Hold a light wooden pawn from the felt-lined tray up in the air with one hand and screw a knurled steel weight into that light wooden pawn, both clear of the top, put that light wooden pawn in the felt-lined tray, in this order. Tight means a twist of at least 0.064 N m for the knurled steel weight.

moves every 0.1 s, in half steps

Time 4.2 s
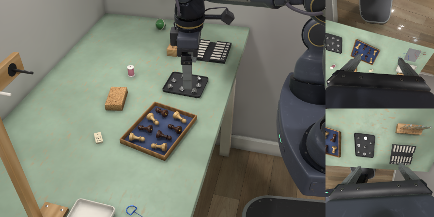C540 R528659567500600500515500599110e599574545 L513640448500600500485500401110e573568398

R502498499 L502498499
hold
Re505506513
Re508510521
Re509510522
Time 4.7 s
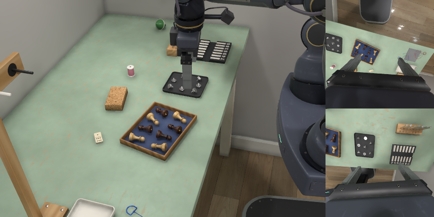C540 R528659567500600500515500599110e600575548 L513639448500600500485500401110e573568398

Re508510521
Re509512522
R503500497499504498460e506514521 L499506498500500500460
R502510489497530493460e489514517 L483538506500504500460
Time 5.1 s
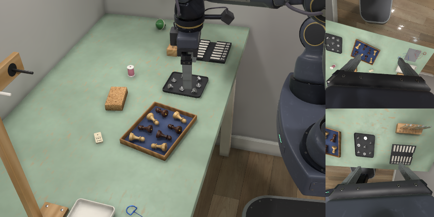C540 R528659567501600500516500599110e602577552 L513640448500600500485500401110e573568398

R502522478493558488460e475514512 L465576515500506500460
R501528474492572484500e468514510 L455596522500508500500
R501526474490572485460 L457596523501508502460
R503526473488574485460 L457594523501508502460
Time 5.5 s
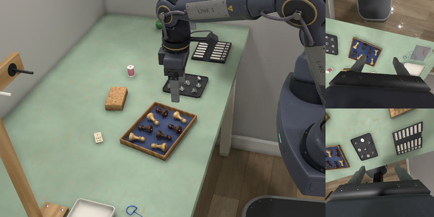C540 R528665562509599492559501581079e596580554 L505658452500600500480500402072e562572406

R502526471487574488460 L457594521501508502460
R499526470485574489462 L455596522500508500466
R496524472484572491500 L457594521500508500500
R496524472481572494500 L457594521501508502500
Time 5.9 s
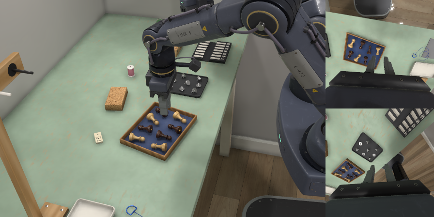C540 R528670557509597476592501539027e593582555 L495678457501600499474499403023e548582414

R496526472480574497500 L458596520503508501500
R494526472480574499500 L464598518503506501500
R491524471481574501500 L471598513501506502500
R490524474482574503500e523496504 L483582506
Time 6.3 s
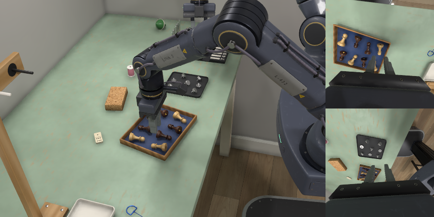C540 R526676551493592461599501486027e595582556 L487699461501600500469500405023e537595421

R491524476481574507500 L493560503
R491522478483572511500 L498530501
R490522480485574512500
R488522481486572514500 L501500497
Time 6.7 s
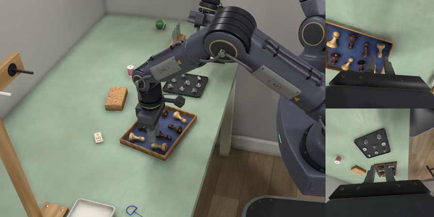C540 R524682547466586461577501436027e601579555 L486708461500600500469500405023e534600423

R487524482487572516500
R488524485489570517500
R491522488493568515500
R496522491497562514500
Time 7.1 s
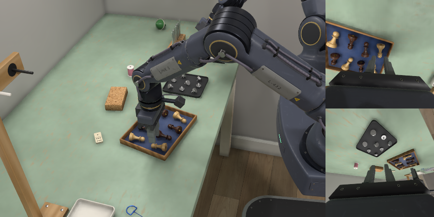C540 R521687544441577478535501406027e605581558 L486708461500600500469500405023e534600423

R499520492499558513500e529570581
R499518496499560515500e504574573
R490514491501564519500e456570553
R493520492503570520500e406568534
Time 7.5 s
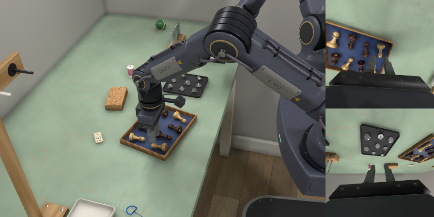C540 R520692542430571506492501400027e606595572 L486708462500600500469500405023e534600423

R495522491506574521500e362570510
R497528493507572519500e344588495
R499548496510564515500
R500568500509552512500
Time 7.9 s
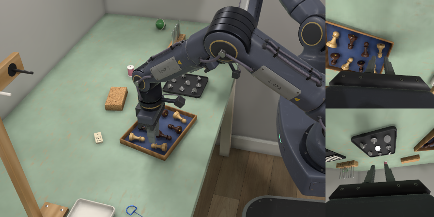C540 R519699541434561544445500417027e577614573 L486708461500600500469500405023e534600423

R500564500507530506500
R498544501
R498524501
hold
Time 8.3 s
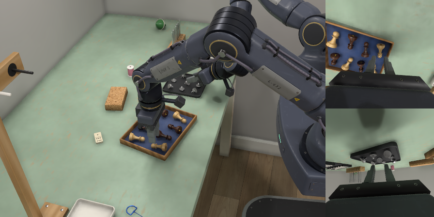C540 R519709541438558554434500425027e566628571 L486708461500600500469500405023e534600423

R502502499
hold
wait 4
R504496499 L504498499
hold
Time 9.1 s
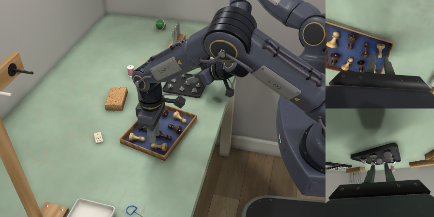C540 R519709542438558554434500425027e566628571 L486708461500600500469500405023e534600423

hold
R501498497 L501498497
hold
R498502501 L501504497
R491516505 L499530498
R486526509 L499554498
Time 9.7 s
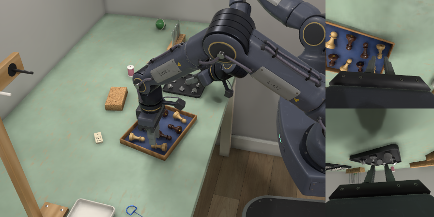C540 R518711542438558554434500425027e566629571 L486712461500600500469500405023e533601424

R486526509 L501552497
R490518508501500502500 L501530497500500500477
R496510506 L502510499
R497508503
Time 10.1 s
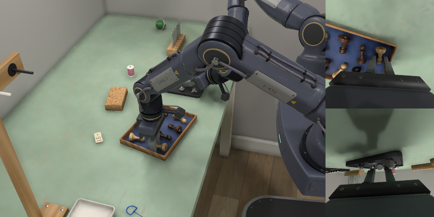C540 R515715544438557554434500425027e565632572 L486718461500600500469500405016e531605425

R498504501
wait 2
R501498497500500500473
L501498497
hold
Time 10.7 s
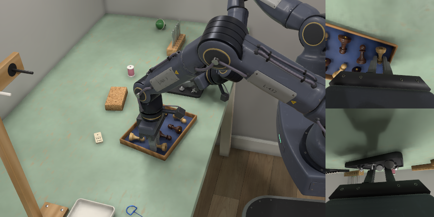C540 R515716544438557554434500425027e565633572 L486718461500600500469500405016e531605425

hold
hold
hold
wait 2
R502466499 L502468499
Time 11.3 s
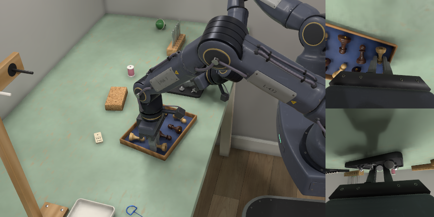C540 R515716544438557554434500425019e565633572 L486718461500600500469500405016e531605425

R501432497502496499500 L503438501502498499500
R502412495510484492500 L508424510500492496500
R501418491521470483500 L514438520498484490500
R497428486540446470500 L517452534497476486500
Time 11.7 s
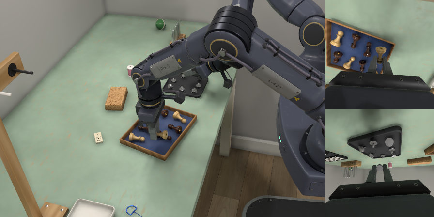C540 R515700544436557551444510418019e571616570 L487705464503600500474501403016e534599424

R497444480555426460500 L520466542495470482500
R497452475563418457500 L524474546497466482500
R499458475564416461500 L524476546499466481500
R499460475569414463500 L525476548499466481500
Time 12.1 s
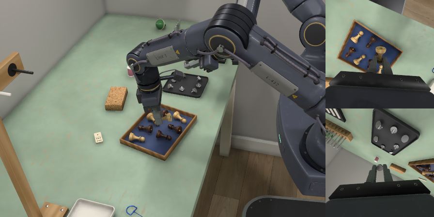C540 R514690539427558537502555417019e579596562 L491699473516599500497500400016e535601430

R502462476571412467500 L523476549501466480500
R500462477573412472500 L524476551503466480500
R502464476574412476500 L523474549504466481500
R501466474576414480500 L524474551506466481500
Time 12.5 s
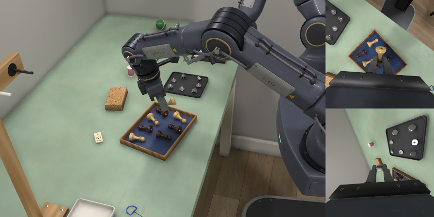C540 R514683535421558519553580474019e589582553 L495694484529595507522500402016e534605435

R502468476575414484500 L523474549506466483500
R502470476575414489500 L521476550508466482500
R502472476574414493500 L522476552508468482500
R502474476576412497500 L522476552509466484500
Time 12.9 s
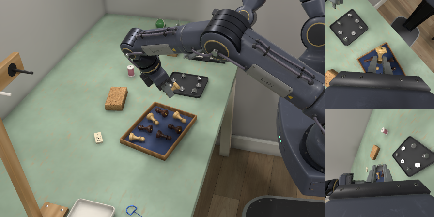C540 R514677530420560501551568552019e599575548 L500689495539590520545500411016e533607436

R503476475575412501500 L521474550510468486500
R503478475573414506500 L515478539508474488500
R503480475574414508500 L510484526507482491500
R503482480566422511500 L505492513504490494500
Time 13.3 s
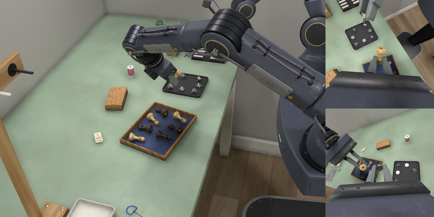C540 R515672525423561483499526597019e605574547 L503685504542585532561500421016e534607436

R504484481556430513500 L503496503
R504488481549438516500 L502498499502498499500
R504490481547440516500e514516531 L502498499
R504490481545442517500e506508515
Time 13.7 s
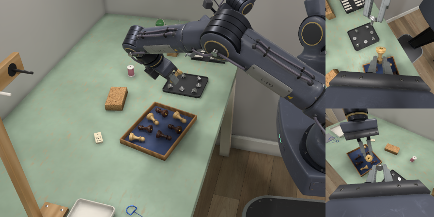C540 R515670521427562471454487588019e609575551 L503684505542584534563500423016e533607436

R502490484548440520500e495494491
R504490477555426526500e487490482
R504490477561416530500e488496492
R504494477562414534500e489504504
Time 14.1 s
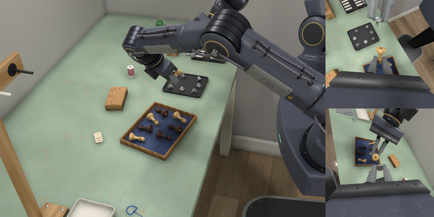C540 R515668518434563459425449543019e608574549 L503684505542584534563500422016e533607436

R502498478567414541500
R496506478569418546500
R488514481569422551500
R485518482569424553500
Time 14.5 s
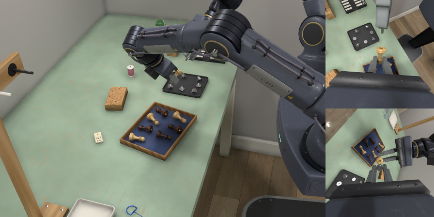C540 R514670514440564452445424466019e605577553 L503684505542584534563500422016e533607436

R485518484564432550500e480536544
R488512485550446541500
R492508490532464528500
R497504493518482514500
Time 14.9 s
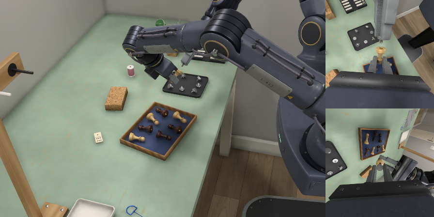C540 R511673512440564452489434426019e601583560 L503684505542584534563500422016e533607436

R500500496
R501498497503498501500
hold
hold
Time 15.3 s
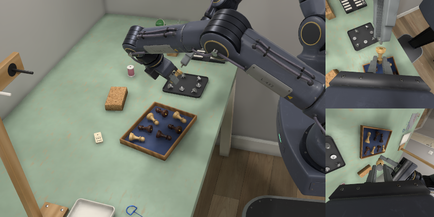C540 R511673511440564452493436423019e601583560 L503684505542584534563500422016e533607436

hold
R500502494
R496506491
R495506491
R496502495
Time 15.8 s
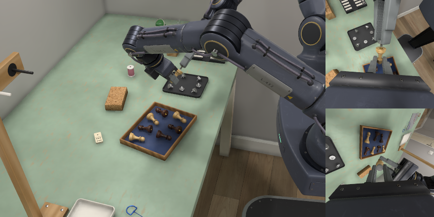C540 R510674510440564452493436423019e599585561 L503684505542584534563500422016e533607436

R498502494
R498502494
R498502494
hold
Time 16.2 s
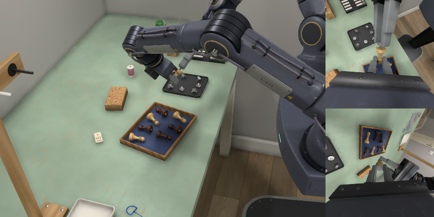C540 R509675510440564452493436423019e598585562 L503684505542584534563500423016e533607436

R500500496
hold
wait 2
Re491492486
hold
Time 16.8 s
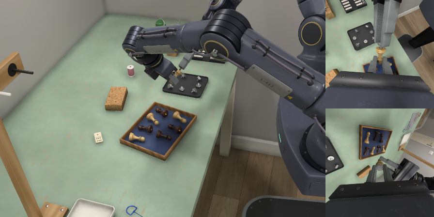C540 R509675510440564452493436423019e598585561 L503685504542584534563500422016e533607436

Re486482473
Re484480470
Re485482467
Re486484469
